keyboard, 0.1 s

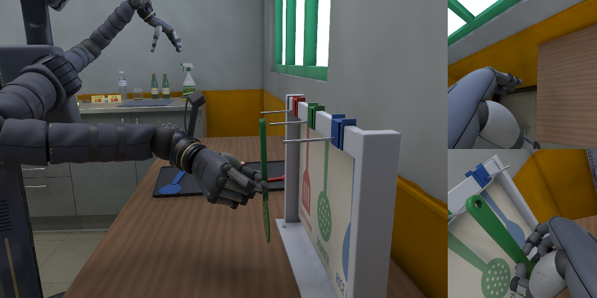R 68 205 559, 93 38 -4, -4 -2 -100, 5, tips 18 32 106, 18 61 108, 7 44 68, -10 42 60, -21 40 55. L -246 -61 1568, 0 100 0, -90 0 -44, 96, tips 15 12 123, 21 -106 124, 4 -106 125, -13 -107 122, -28 -104 102. Base. Camera 377, -1 24 97, 100 3 0

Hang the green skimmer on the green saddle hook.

R> d3 x3
